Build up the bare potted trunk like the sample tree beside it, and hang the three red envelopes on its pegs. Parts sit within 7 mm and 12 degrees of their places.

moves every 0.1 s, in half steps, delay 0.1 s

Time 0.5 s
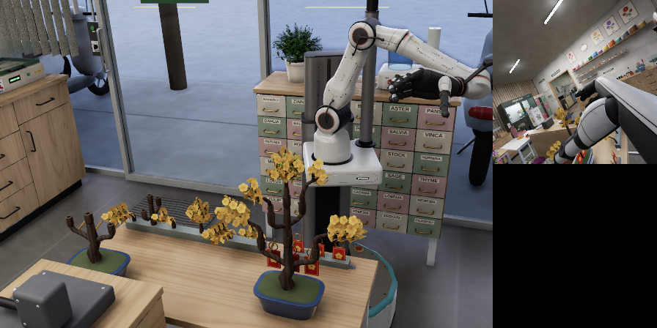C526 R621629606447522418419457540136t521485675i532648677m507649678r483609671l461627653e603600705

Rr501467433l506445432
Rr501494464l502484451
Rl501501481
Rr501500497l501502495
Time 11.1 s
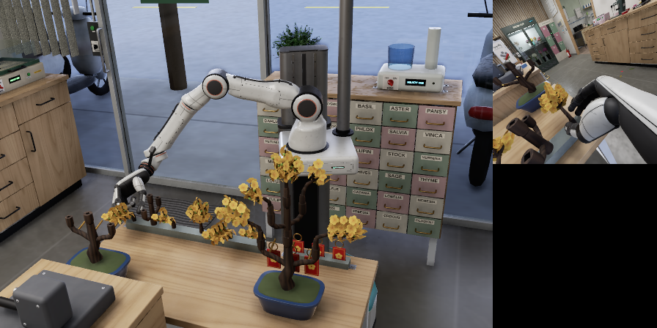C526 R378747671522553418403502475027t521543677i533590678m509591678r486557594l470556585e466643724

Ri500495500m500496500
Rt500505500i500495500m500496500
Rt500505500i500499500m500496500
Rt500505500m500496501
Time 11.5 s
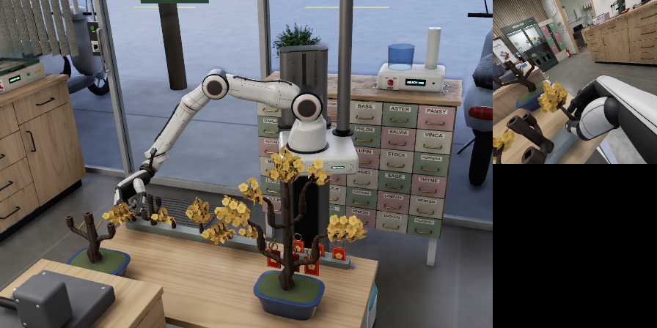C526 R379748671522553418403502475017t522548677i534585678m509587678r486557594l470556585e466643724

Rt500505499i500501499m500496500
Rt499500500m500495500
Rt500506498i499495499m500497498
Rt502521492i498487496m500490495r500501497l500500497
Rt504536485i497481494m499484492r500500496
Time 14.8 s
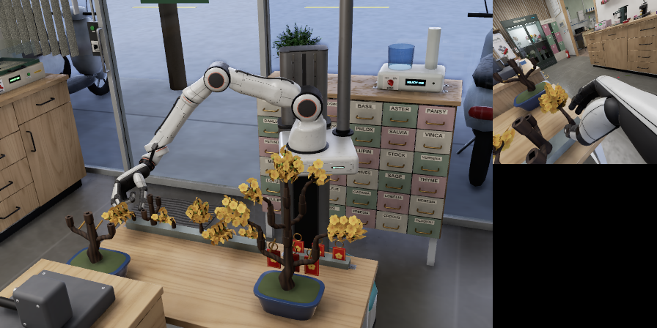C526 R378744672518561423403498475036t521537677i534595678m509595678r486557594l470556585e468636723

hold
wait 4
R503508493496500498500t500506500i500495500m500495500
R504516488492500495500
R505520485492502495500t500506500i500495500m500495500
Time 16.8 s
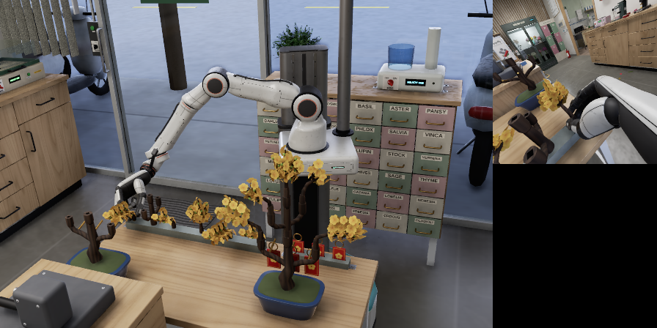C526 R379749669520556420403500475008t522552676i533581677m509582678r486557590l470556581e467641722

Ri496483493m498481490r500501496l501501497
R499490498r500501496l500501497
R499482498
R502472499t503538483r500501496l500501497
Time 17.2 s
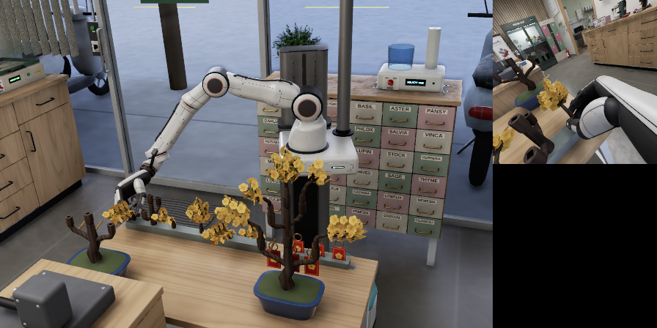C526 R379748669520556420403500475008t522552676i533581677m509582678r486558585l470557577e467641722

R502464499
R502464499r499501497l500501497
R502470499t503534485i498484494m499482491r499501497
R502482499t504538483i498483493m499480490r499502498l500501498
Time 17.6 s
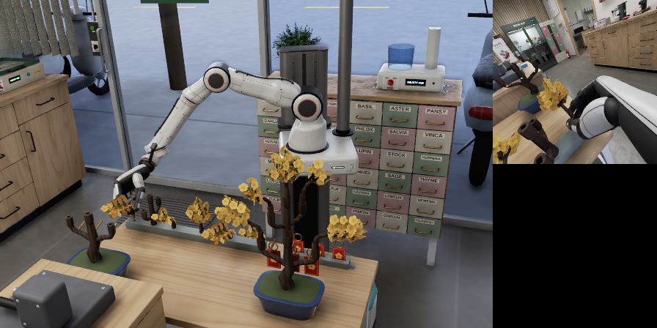C526 R379742669520557420403499476008t522553676i533581677m509582678r486559582l470558574e468635722

Rt503535485i498484494m499481491l500501499
Rt502528489i498488496m499484493r500502499l500501499
Rt502527490i497489496m498485493
R502498499500502500500
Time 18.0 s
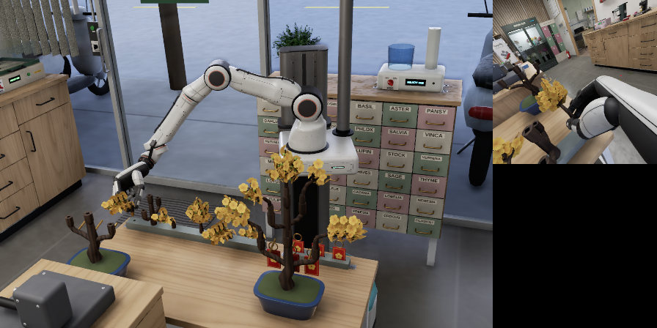C526 R379739669520557420403499475008t522552676i534581677m509583678r486560579l469560572e469634722

R501498497498508501500t502527490
R498498494498516501500
R495500492500526500500
R494498490500532500500t503529488i498488495m500484492
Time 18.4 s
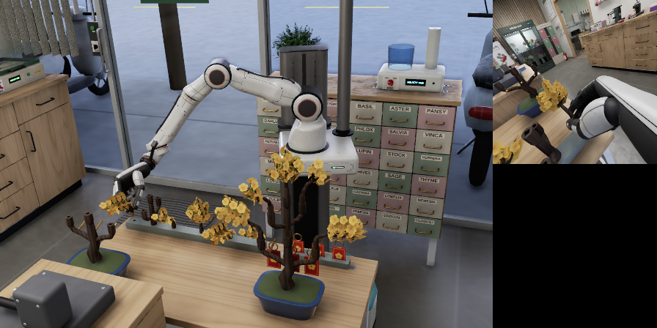C526 R379739669517556419402499479008t521552676i533581677m508583678r486561579l469560572e470632721

R495498489500536500500t503531487i498487495m500483491
R495498489500538500500t504535485i498485494m499481490
R495496489500536500500t504538483i498483493m499479489
R495496489501536497500
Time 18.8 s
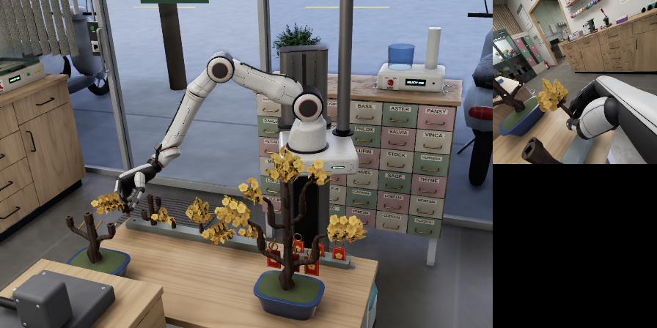C526 R375739666493556417400499508008t521552676i533581677m509583678r486561579l469560572e473624716

R493494488501534497500i497484494
R493492488500534500500
R495490489500532500500
R497488488500532500500
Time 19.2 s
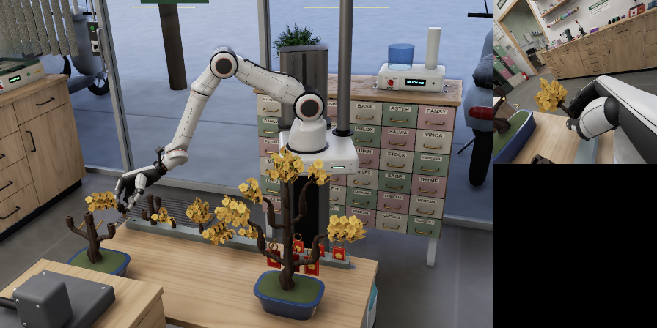C526 R373738665475556421405500530008t522552676i534580677m511583678r486561579l469560572e476619709

R494486487500532500500
R493486485500530500500
R495484484500528500500
R495482484500528500500
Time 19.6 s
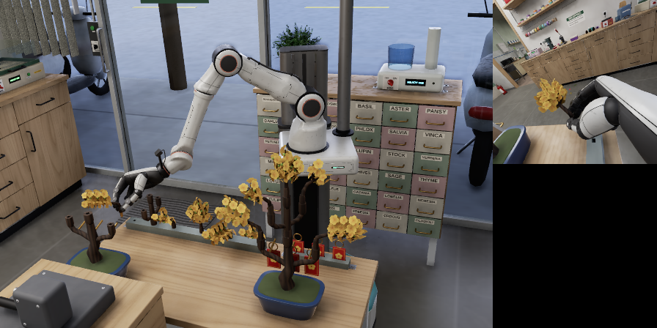C526 R370736663456556430416501554008t522553676i534580677m511583678r486561579l469560572e479615700

R495482484502528499500
R497482483500526500500
R494478480500526500500
R495476477500526500500
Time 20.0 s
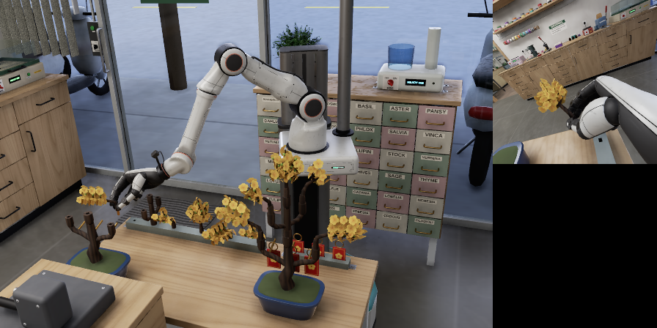C526 R368733661444556439427501568008t522553676i534580677m511583678r486561579l469560572e482612692

R494474471501524502500t505538483i497485494m496478488
R492472469501522502500
R491470463502522499500
R489466457500522500500
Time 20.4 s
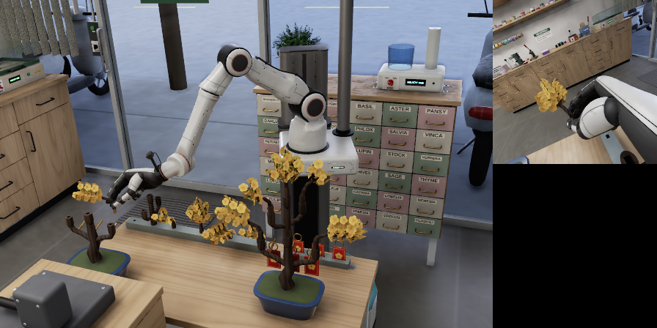C526 R366727656433556452442502582008t522553676i534580677m510583678r486561579l469560572e486611684

R489462448501520502500
R486458440501518502500
R482450426499516503500
R478444420499516503500
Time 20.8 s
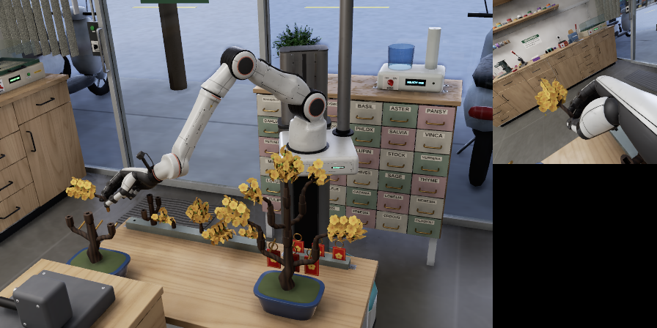C526 R363720646426556463456501590008t522553676i534580677m510583678r486561579l469560572e489613676

R474436417499514503500
R474438422498512501500
R475440426497512502500
R476446432498512501500
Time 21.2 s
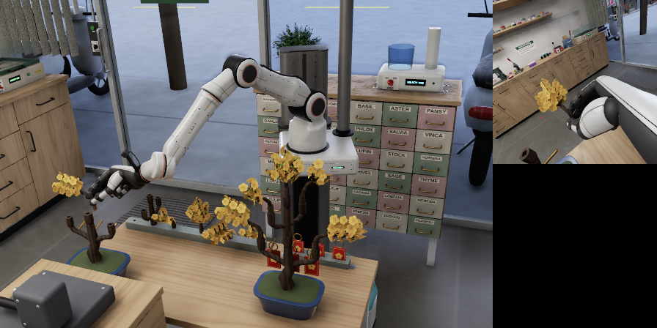C526 R357707629422556471466502594008t522553676i534580677m510583678r486561579l469560572e491618667

R478452443498512501500
R481458451498510501500
R484464460498508501500
R490468469498508501500
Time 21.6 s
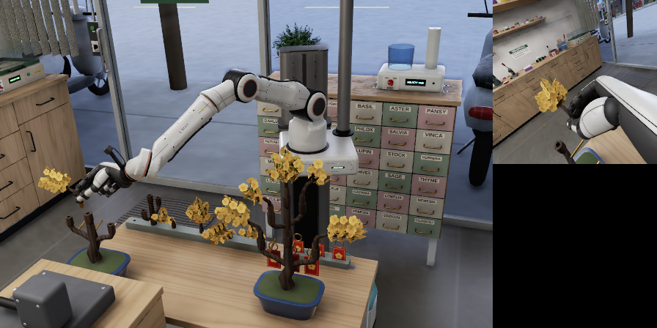C526 R352697616420556478475502597008t522553676i534580677m510583678r486561579l469560572e489629660

R493474478499506503500
R496484486499504503500
R498492494
Rt504534485i497488495m498479489
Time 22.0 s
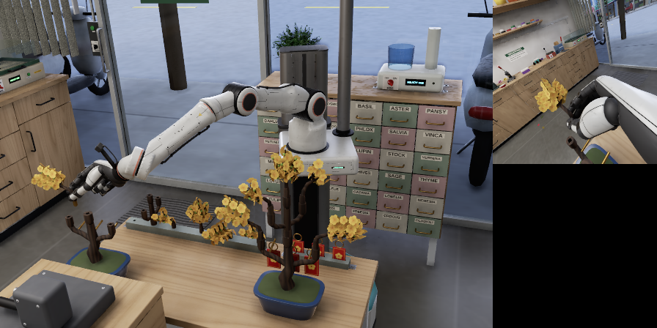C526 R350693611419556482480503598008t522553676i534580677m510583678r486561579l469560572e488638656

R503496501t504533486i497488496m498480490
Rt503527490i498492497m497483492
Ri498491497
hold
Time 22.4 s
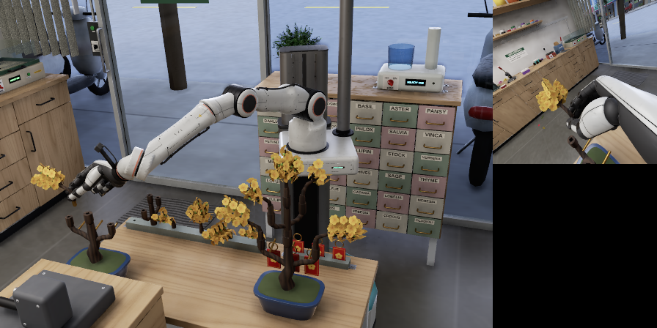C526 R350692610419555482480503598008t522553676i533581678m511583678r486561579l469560572e488639656

R503496505i499489496
hold
hold
R502496503t502528489i498489496m500484492
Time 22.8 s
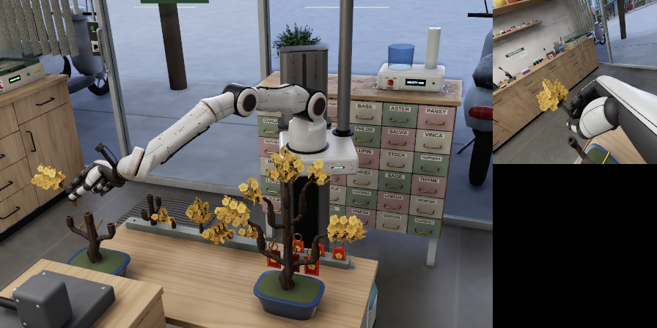C526 R350692610419555482480503598008t523552676i534581678m507582678r486561579l469560572e488638656

hold
Rt502530488m500483492
Rt502531487i497488495m500483491
Rm500482491
Rt502532487
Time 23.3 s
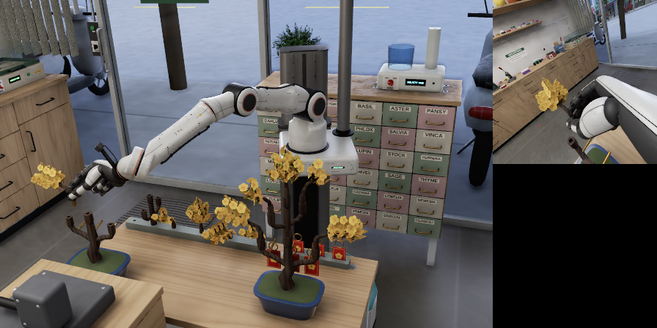C526 R350692610419555482480503598008t523552676i534581678m508582677r486561579l469560572e488638656

hold
Rt501529488i498489496m498483491
Rt500526490i498490497m498484492
hold
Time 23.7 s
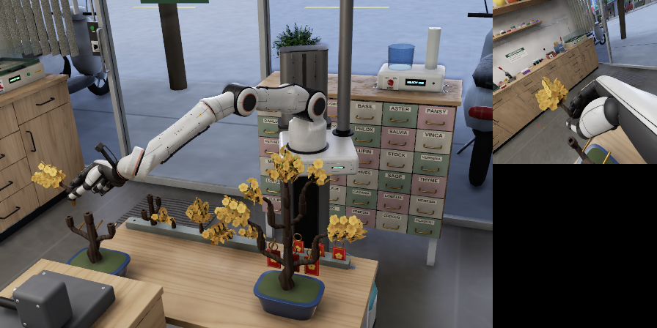C526 R350692610419555482480503598008t523552676i534581677m509582677r486561579l469560572e488638656

R504496502
R509496504 B500498500
R515496502 B500494500
R520498502 B501490500
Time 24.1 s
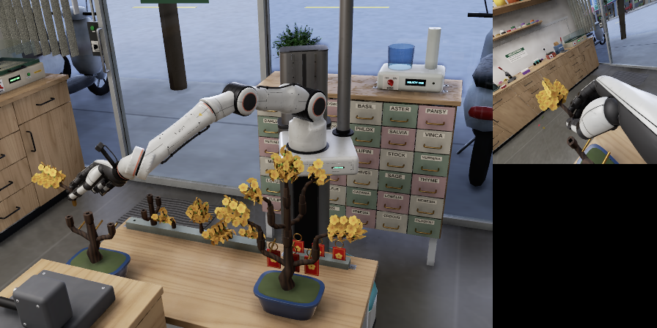C526 R350692610419555482480503598008t523552676i534581678m508582677r486561579l469560572e488637656

R525500503 B501488500
R528496503 B501487500
R531496504 B501486500
R528496503t499528489i498489496 B501487500
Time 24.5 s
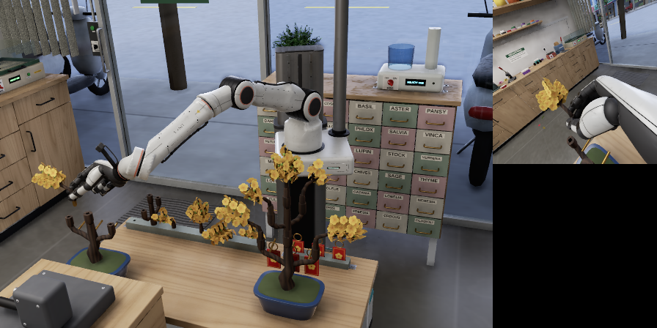C526 R350692610419555481480503598008t523552676i534581678m508582677r486561579l469560572e486631656

R526498500501500497500 B501488500
R524498501 B501490500
R518496503t500530488i498488495m499483491 B501492500
R509498504 B500495500
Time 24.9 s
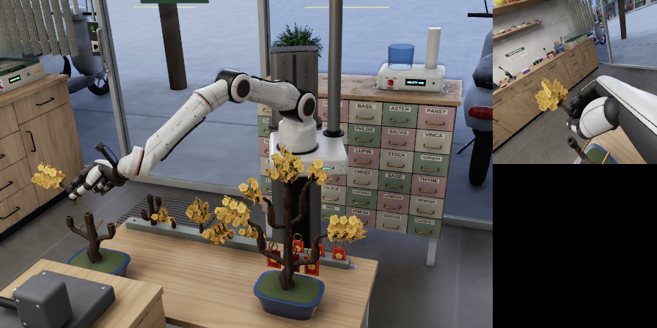C526 R350692610419556481479503598008t523552676i534581678m508582677r486561579l469560572e483626657

hold
R504496502
hold
hold
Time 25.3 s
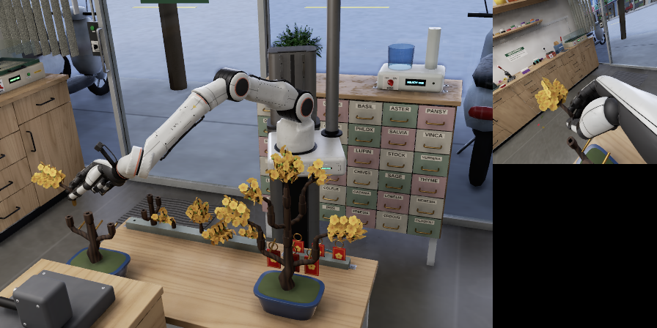C526 R350692611419556481480503598008t522552676i534581677m508582677r486561579l469560572e483625657

hold
R498500485
R492500469502502499500
R489502457503504498500
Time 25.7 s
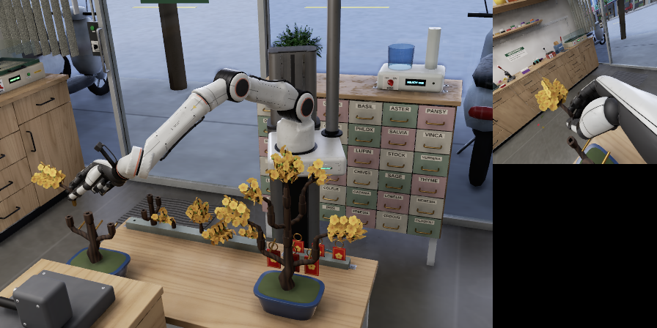C526 R350692609419556481480503598008t522552676i534581677m508582677r486561579l469560572e482626656

R490506459t500533486i497487495m499481490
R494512471500500500500t500537483i497485494m499479489
R497514488500500500500
R499514498
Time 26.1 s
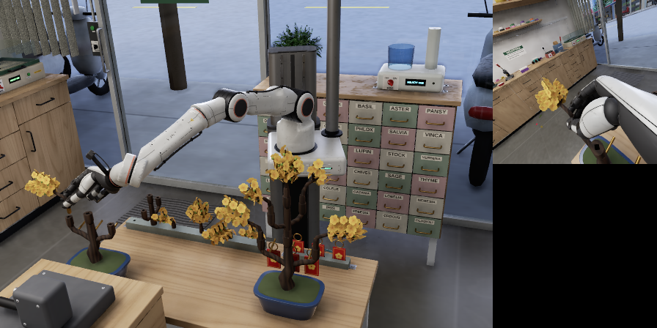C526 R348694601420558484482502598007t522553676i534581677m508582677r486561579l469560572e480642650

R503512501t501537484
hold
hold
hold
